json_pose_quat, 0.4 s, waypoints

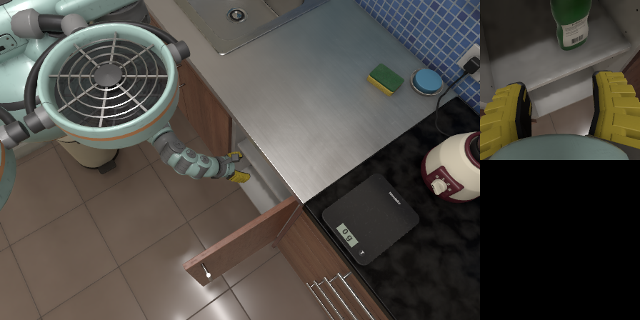R 388 -349 173, 76 -22 -61, -27 -96 0, 57. Camera 91 -697 1282, 25 31 -92, 82 -57 4
{"arm": {"position": [0.388, -0.349, 0.173], "rotation": [0.063, 0.890, -0.123, 0.435], "gripper": 0.057}}

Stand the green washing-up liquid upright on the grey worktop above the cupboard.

{"arm": {"position": [0.522, -0.408, 0.206], "rotation": [0.136, 0.811, -0.210, 0.529], "gripper": 0.056}}
